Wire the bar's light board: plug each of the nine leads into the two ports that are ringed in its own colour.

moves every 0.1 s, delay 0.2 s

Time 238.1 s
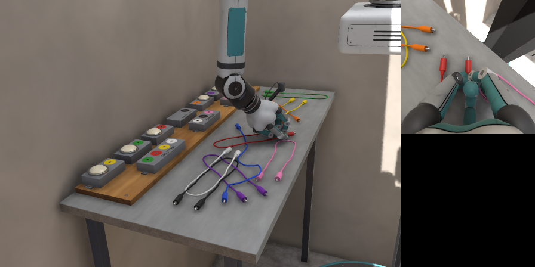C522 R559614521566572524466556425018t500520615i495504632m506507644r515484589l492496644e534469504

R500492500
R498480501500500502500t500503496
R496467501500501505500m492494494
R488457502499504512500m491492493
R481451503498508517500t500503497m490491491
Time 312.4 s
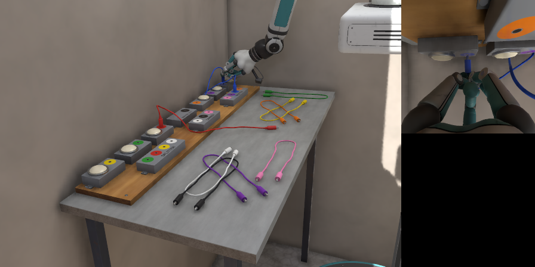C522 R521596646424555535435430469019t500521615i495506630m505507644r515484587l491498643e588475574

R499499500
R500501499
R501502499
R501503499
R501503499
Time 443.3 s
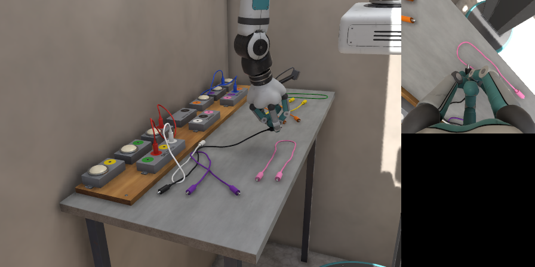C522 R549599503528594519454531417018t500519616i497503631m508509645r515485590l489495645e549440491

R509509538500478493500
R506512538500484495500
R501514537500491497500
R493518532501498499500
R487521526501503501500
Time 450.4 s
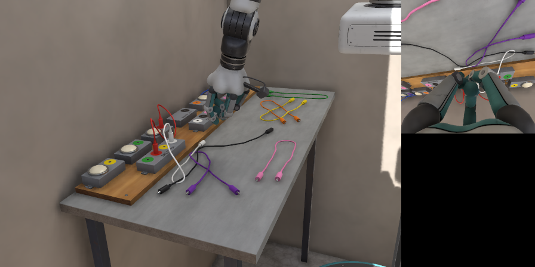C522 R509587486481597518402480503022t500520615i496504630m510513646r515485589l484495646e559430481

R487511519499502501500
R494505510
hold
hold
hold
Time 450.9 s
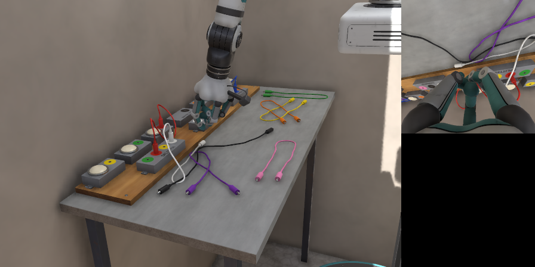C522 R501594497480597516402479506022t500520615i496504630m510513646r515485589l484495646e550438489

hold
hold
hold
R502499500t500506491
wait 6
Rt500506491
hold
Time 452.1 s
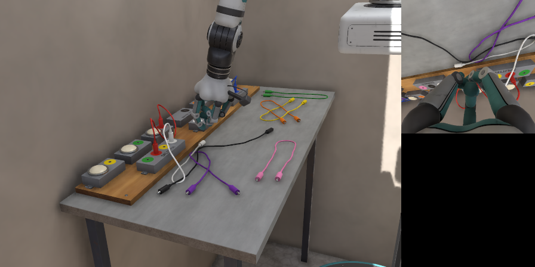C522 R501594497480597517402479506022t500520614i496505630m510513646r515485589l484495646e550438489

Rt500506491
R501498500
R500491495499503501500
R499484490498506502500
R499484485496511501500
R498490484494515500500
R497495483492518499500
R498498484491519498500
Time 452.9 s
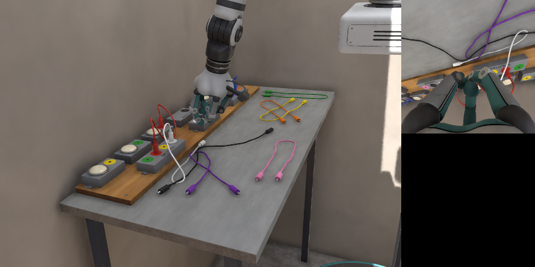C522 R501589493480597515404478515022t500520615i495505630m510513646r515485588l484495646e553435487

R498499484490520498500
R498500484489520498500
R498501484488520498500t500506491
R498502485487520498500
R497502485487521498500
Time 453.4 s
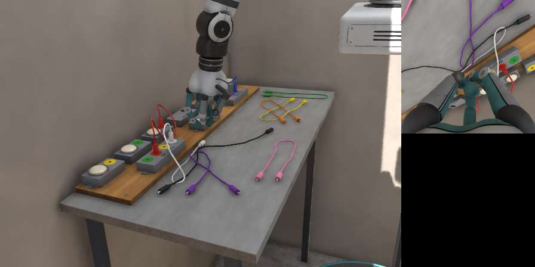C522 R499588483487599505415486550022t500520614i496505630m510513646r515485589l484495646e553435486

R497502485486521498500t500506491
R498503484486520498500
R498504484486520498500t500506491
R498505484486521498500
R498506484486521499500
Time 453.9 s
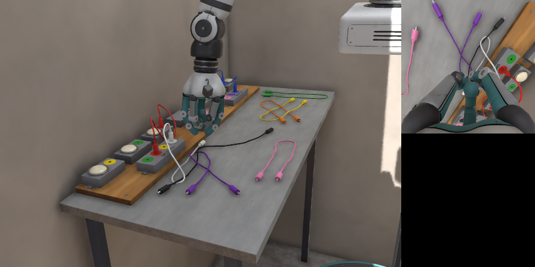C522 R497590474489598486439504579022t500520614i495505630m510513646r515485588l484495646e551438487

R498507483487520499500
R498509483488519500500
R498510483490517500500
R499512484492514500500t500506491
R499515486494509500500
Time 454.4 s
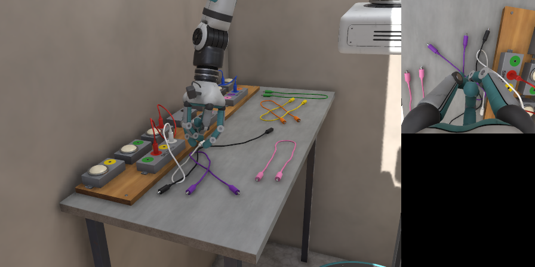C522 R495594465483593468471526592022t500520613i496505630m510513646r515485589l484495646e547442488

R499516490497504499500
R499510495t500506491
Rt500506491
R502499500t500506491
hold
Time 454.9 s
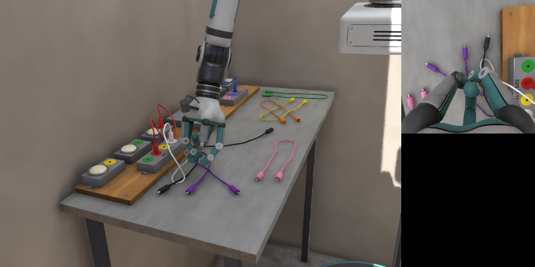C522 R493602458480591463485534593022t500520614i495505630m510513646r515485588l484495646e543449485

hold
Rt500507491
hold
Rt500506491
hold
Ri489500488
hold
hold
Rt500506491
hold
Rt500506491i489500487
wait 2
R500500498
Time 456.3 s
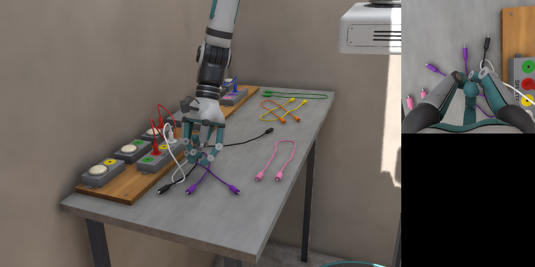C522 R494602458479591463484534593022t500520614i495505629m510513646r515485588l484495646e543449485

R499502495
R497506490500501500500t500506491
R494509485
R492511482500499500500
R493512483t500506491
R494513486500498501500t500506492
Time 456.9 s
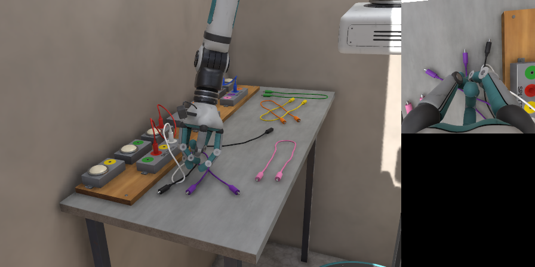C522 R492604454479591464485534593023t500520613i496505630m510513646r515485588l484495646e541452482

R496513488
R498512494
R500510498
R501508501
R501506501
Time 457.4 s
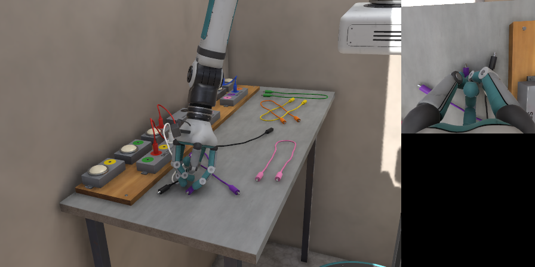C522 R488612447480591463483534593023t500520615i495505629m510513646r515485588l484495646e538460477

R502504500t500506491m500501501l499501501
R502503500500499500500m500503502l497502502
Rm499504503l495503503
Rm498505504l493504504
Rt500505495i490500491m492495499l506507499
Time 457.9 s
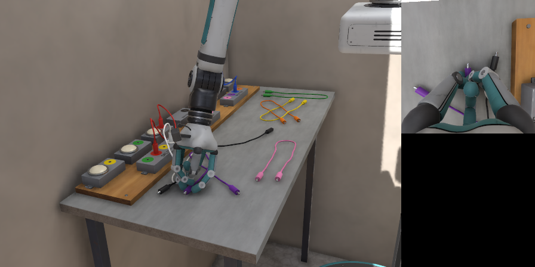C522 R488614447480591463482534592021t500520613i496505630m510511645r515485589l487494645e537462477

Ri489500487m488488490l515509490
hold
Ri489501488m490492491l511508491
Rt500505494m489494493l509509493
Rt500505493
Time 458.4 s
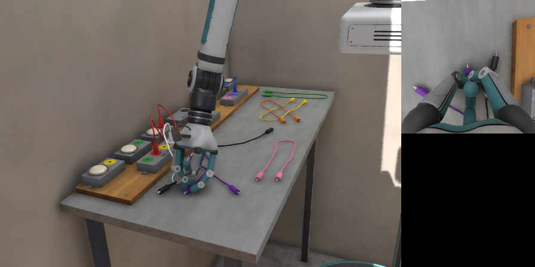C522 R488614447480591463482534592019t500520615i495505630m508508645r515485588l490494645e537462477

hold
Rl508508494
Rt500505494
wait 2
R502499500
R502496498
R501490487499498501500
R502485474499494503500
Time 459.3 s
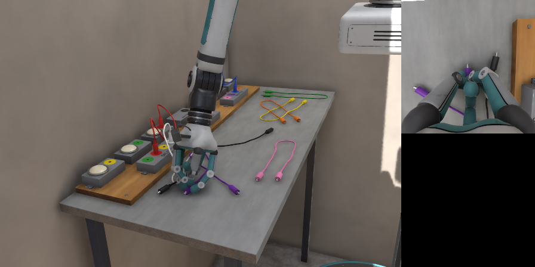C522 R488614447480591463482534592019t500521614i496505630m508508645r515485589l489495645e537462477

R508479461500487504500
R514477454500481505500
R521478457500475506500
R527482466501471506500
R530486476502469505500
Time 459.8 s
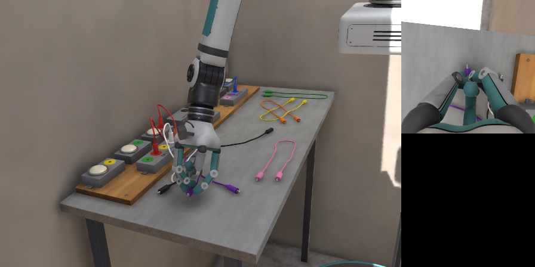C522 R491606431482590459465533588019t500520615i496505630m507509645r515485589l488496645e542456469

R533490484502469504500
R535494492502469503500
R537498500502469502500
R539502510503469500500
R541507520503471498500
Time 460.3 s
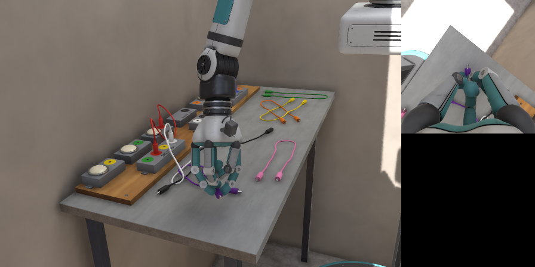C522 R507600419498590457421525556019t500521615i496505631m507509645r515485589l488496645e548450463

R538513532503479496500
R533518542503489493500
R524521548503500492500
R516522548503507492500
R508517531502507495500
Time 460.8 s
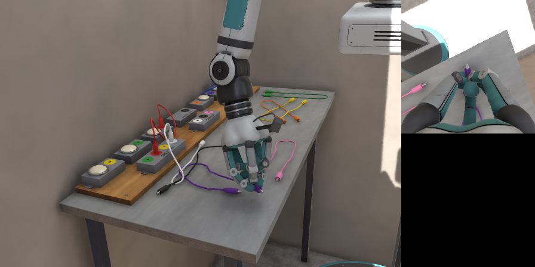C522 R527605432519592465406527520019t500520615i495505630m507509645r515485589l488496645e546451466

R503510511
R501505500
R502503499
hold
R501499501
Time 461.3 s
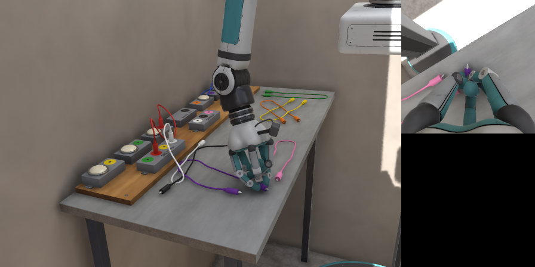C522 R531613445524591465410534527019t500520615i496505630m507509645r515485589l488496645e541457473

hold
hold
Rt500505492i491499492m503505500l495498500
Ri490499490m505507500l492497500
Rl492497500
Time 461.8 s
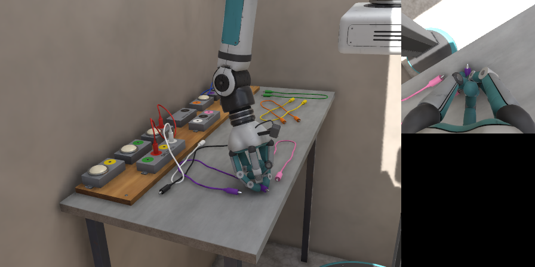C522 R531613445524591465410534527019t500521614i496505631m507509645r515485589l488496645e540457473

Rm504505500l496499500
Rt500506493i490500490m500500501l501501501
Rm499498502l504501501
Rl504501501
Rm498497501l505502501
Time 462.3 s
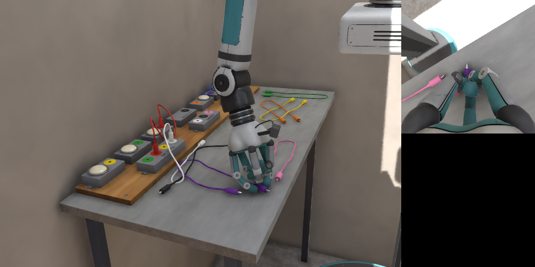C522 R531613445524591465410534527025t500520615i495505630m512516645r515485588l480494645e540457473

Rm497496500l502501500
Rm497496500
Rm497498499
Rm499501499l499500500
R501497501m501503499
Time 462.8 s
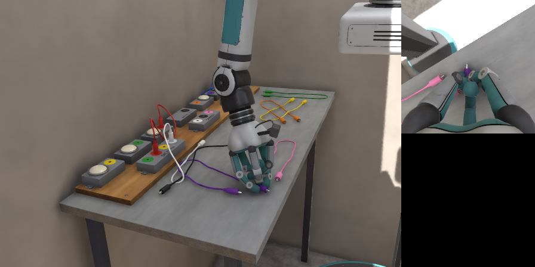C522 R531613445524591465410534527021t500520615i495505631m509511647r515485589l485495646e540457473

R500484501m503505499l498500500
R499468500502499501500m502503500l499500500
R498456500506499501500m501501501
R499468500506499501500m500499501l501500500
hold
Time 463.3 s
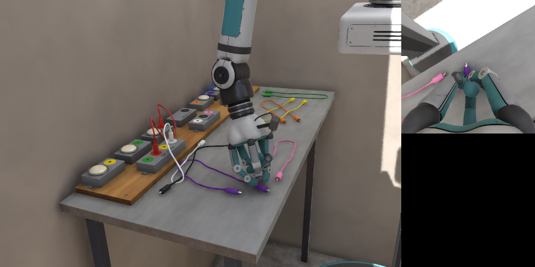C522 R530607445523591466410533527023t500520616i495505631m510514645r515485588l484495646e543451473

Rt500505491
R500499501
R500490501502500501500
R500479500505499501500
R499469499509498502500
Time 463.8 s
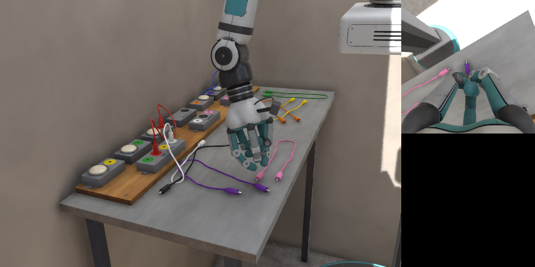C522 R530599445523593472409531528023t500520614i496505631m510514646r515485589l485495646e548444473

R497463499513498503500
R497461499516498505500t500506493
R498461500518498507500
R498461500518499511500
R497460500517499514500
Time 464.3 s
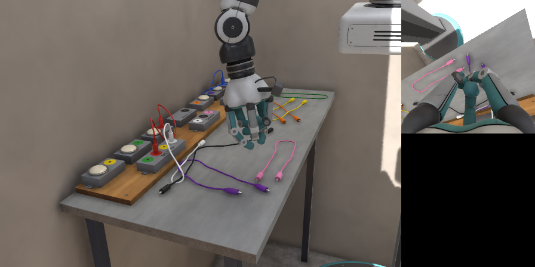C522 R528583445519598490407521530023t500520615i495505631m510514646r515485588l485495646e560432469

R498462500514500515500
R497465500512500516500
R498470501508500513500
R499475500504500510500t500505491
R500484501501501506500t500505491
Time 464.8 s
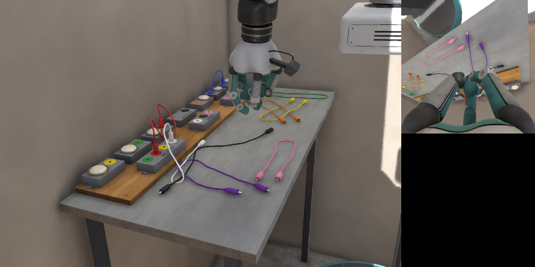C522 R526564445495598517405489531023t500521615i496505631m510514646r515485589l485495646e579419467

R500493501t500505492
hold
Rt500506493
hold
hold
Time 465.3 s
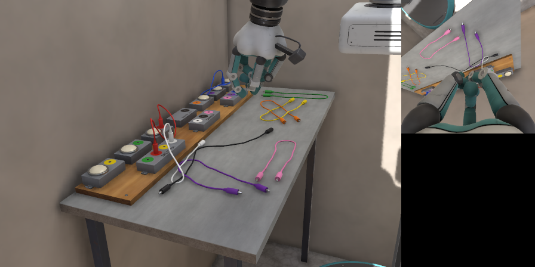C522 R525556445485597521407479531023t500520614i495505631m510514646r515484588l485495646e585416469

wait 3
Rt500505492
hold
Rt500505492
R500500503
R494505514500499498500
R488512527500498496500t500506493
R480518540499495493500
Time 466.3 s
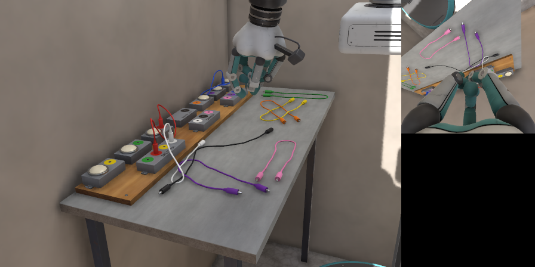C522 R524557446486597521407480531023t500520614i495505631m510514646r515485588l485495646e585416469

R476523549497491492500
R474525554496488492500
R474526554495487494500
R475526553495486496500
R476526553496485498500
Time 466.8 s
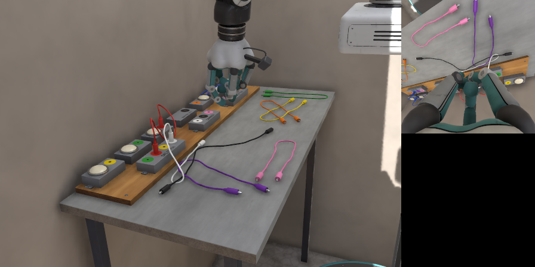C522 R513568469496599515402493518023t500521615i495505631m510514646r515485588l485495646e572421476

R476527553496485500500t500505491
R476528552496485501500t500505491
R476529551497485502500t500505492
R477529549498485503500
R480528544499488503500t500505493
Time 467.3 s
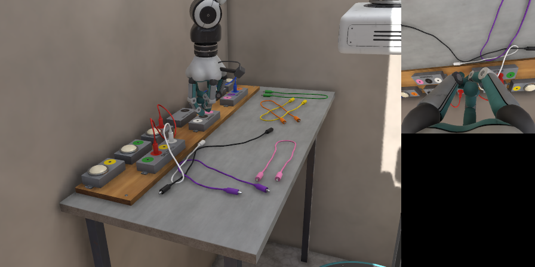C522 R499584497496600505400497492023t500520614i495505631m510514646r515485588l485495646e556432492

R484527537500492503500
R489524526
R493519516501500501500
R497510508t500506492
R500503503
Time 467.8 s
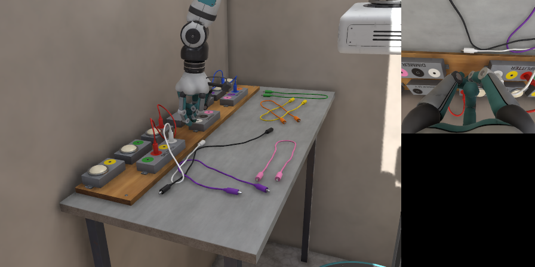C522 R490598516492600503403493477023t500520615i495505630m510514646r515484588l485495646e545446505

Rt500505492
Rt500505492
Rt500505494i491499492m505507500l492497500
Ri489500489
Rm505507500l491497500
Rt500505494
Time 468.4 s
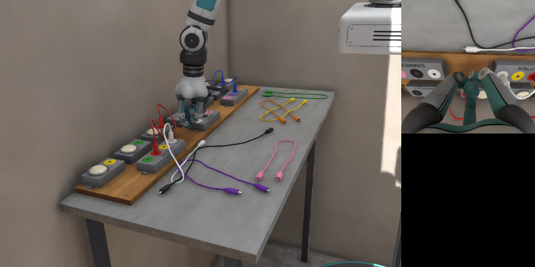C522 R489600518492600504403493478024t500520614i495505631m510515646r515485588l483495646e544449507

hold
Ri490500489
hold
Rt500505493i490500489
Ri490500489
Ri490500489
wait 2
R503500499
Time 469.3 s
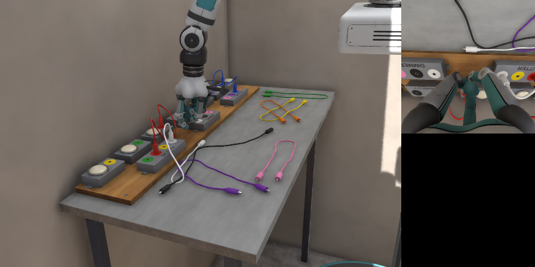C522 R489600518492600504403493478030t500520615i495505631m515522646r515484588l475492646e544449507

R505502498500501501500
R509506495500503502500
R513510492500504502500
R515513491500504501500
R515514492
R513515493500501499500i490500488
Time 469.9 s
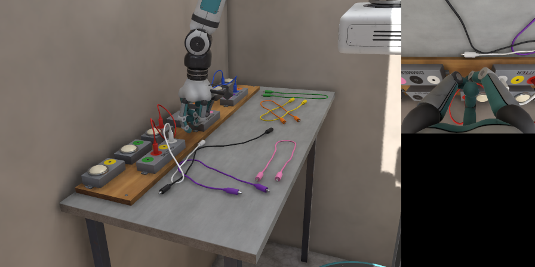C522 R492603515490599504402491481030t500520616i495505630m515522646r515484588l475492646e543449506

R510515494499500498500
R506514497
R503512500i489500488
R501507501
Rm500500501
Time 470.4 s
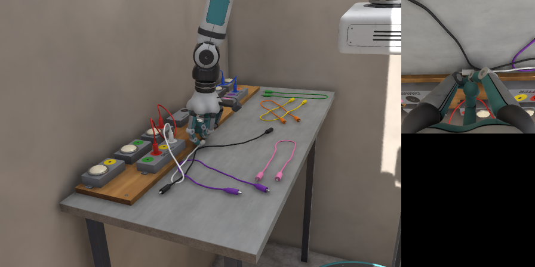C522 R498611512492600504402493483030t500521615i495505630m515522646r515484588l475492646e540454504

Rm500501502l501501501
Rm500502503l502502501
Ri491500490m495494500l508504500
Rt500506492i490500489m494494501l507504501
Rt500506491l507505500
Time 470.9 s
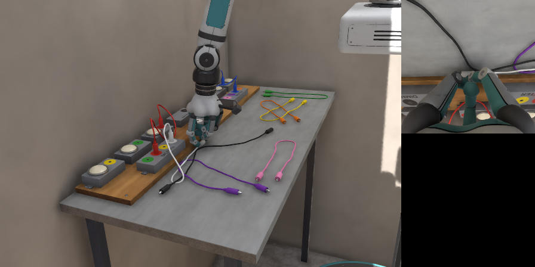C522 R497612512491600503402492483029t500520616i495505630m515520646r515484588l474491647e540455504

Rm492495500l507506500
Rm491496500l506508500
Rm490496500l506509500
Rm490497500l507510499
hold
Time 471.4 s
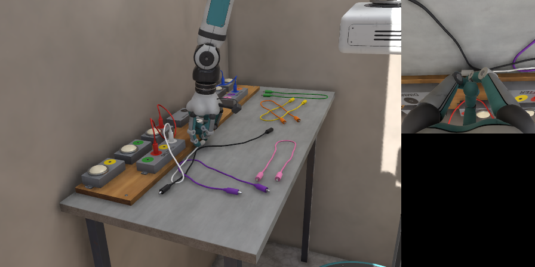C522 R497611512491600503402492483028t500521615i495505630m514519649r515484588l476491651e540454504

hold
hold
R507509498501499498500
R512509496
R518509493502500498500
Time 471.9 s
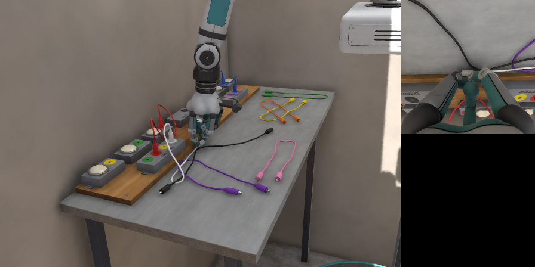C522 R497611512491600504402492483028t500520615i495505630m512520652r515484587l476495652e540454504

R522509491502500499500
R525508490
R526508490t500505493
R523503490
R523500490499500500500m500497499
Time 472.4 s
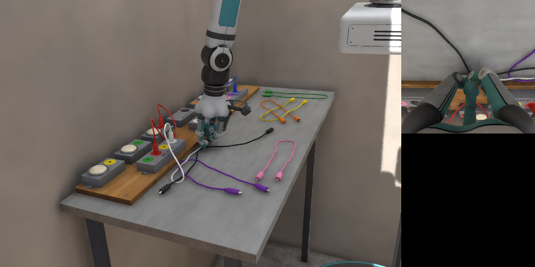C522 R504612508491599507402492482027t500521615i495505630m507521651r515484588l476499652e541453501

R521500491498501500500m498495498l505501498
R518500493498501500500m497495498
R514500495m497496498
R508500497499500500500
hold
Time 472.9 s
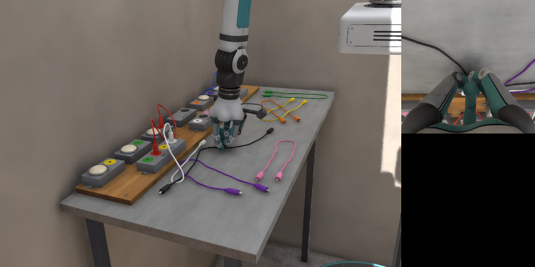C522 R514613503492600505402493483021t500521614i495505630m502513648r515484588l485502649e541451499

hold
Rt500502499i494499496m505501500l497495500
Rt500504496i490500489m510503501l494491501
Ri490500489m509504501l494492501
Rt500504494i490500489m507505500l493495500
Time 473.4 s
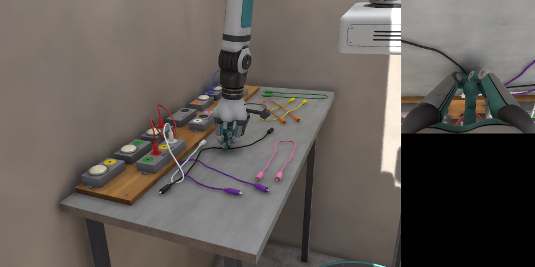C522 R516613502492600504402493483019t500520615i495505631m502511647r515484588l487501648e541451499

Rt500504494m505506500l492496500
Rm505507500l492497500
Rm504506500l494498499
Rt500504495i490500489l498500499
Rl500500499
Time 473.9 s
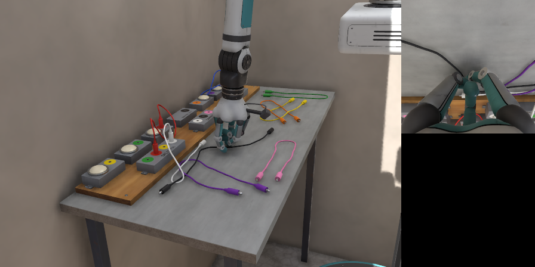C522 R516613502492600504402493483027t500520615i495504631m513518647r515484589l476492648e541451499

Rt500504496i490500489
hold
hold
R503492500i490500489
R505485499
R504482499i490501489
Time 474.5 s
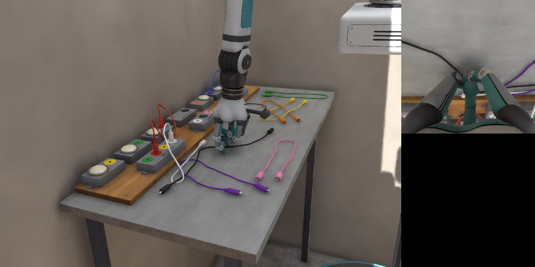C522 R516613502492600504402493483030t500520617i495504630m515522647r515484588l475492647e541451499

R503485500
R502491501
R502496501t500504495
hold
Rt500504495
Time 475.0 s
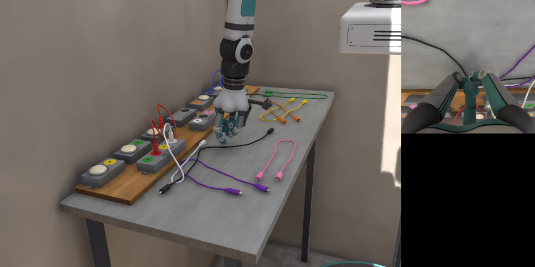C522 R517606502491600504402492483030t500520616i495505631m515522647r515484588l475492647e545445498

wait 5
Ri490500489
hold
hold
R497487497500501501500
R493476493501502503500
R486474488502505504500
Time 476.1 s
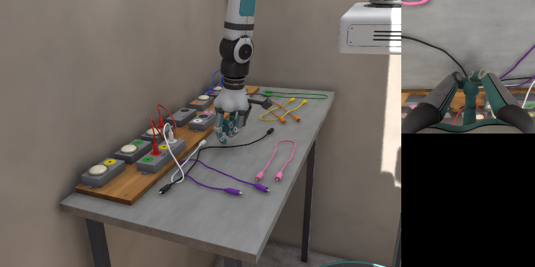C522 R517606502492600504402493483030t500520616i495505631m515522647r515484588l475492647e545444498

R482480484503508504500
R478486481504510504500i490500489
R478491481504510505500
R480494483503510505500
R482495485503509505500
